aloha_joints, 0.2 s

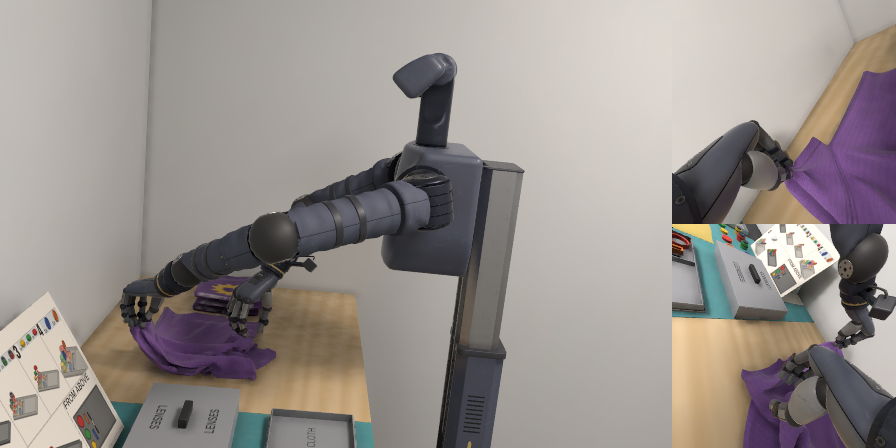R joints 59 25 -91 114 30 -64 53, 416 47 903, 0 0 -100, 72 70 0, 31, tips 15 24 124, 21 70 125, 4 70 125, -12 70 122, -28 72 109. L joints 78 34 -108 81 35 -19 58, 664 99 917, 23 -15 -96, -81 51 -28, 0, tips 12 -38 125, 18 -50 125, 3 -50 125, -12 -47 122, -27 -49 109. Torso joints 774. Base. Camera 220 1735 1536, 1 -98 -21, -99 -4 9
[1.369, 0.596, -1.884, 1.418, 0.609, -0.333, 1.011, 0.00, 0.012, -0.038, 0.125, 0.018, -0.050, 0.125, 0.003, -0.050, 0.125, -0.012, -0.047, 0.122, -0.027, -0.049, 0.109, 1.030, 0.437, -1.590, 1.992, 0.525, -1.112, 0.917, 0.33, 0.015, 0.024, 0.124, 0.021, 0.070, 0.125, 0.004, 0.070, 0.125, -0.012, 0.070, 0.122, -0.028, 0.072, 0.109, 0.774, 0.000, 0.000, 0.000]

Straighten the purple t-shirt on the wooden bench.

[1.374, 0.602, -1.890, 1.410, 0.622, -0.326, 1.006, 0.00, 0.018, -0.063, 0.115, 0.019, -0.038, 0.121, 0.004, -0.045, 0.123, -0.012, -0.047, 0.122, -0.027, -0.049, 0.109, 1.027, 0.449, -1.587, 2.001, 0.522, -1.116, 0.922, 0.33, 0.015, 0.023, 0.125, 0.021, 0.070, 0.125, 0.004, 0.070, 0.125, -0.012, 0.071, 0.122, -0.028, 0.072, 0.109, 0.774, -0.003, 0.000, -0.016]
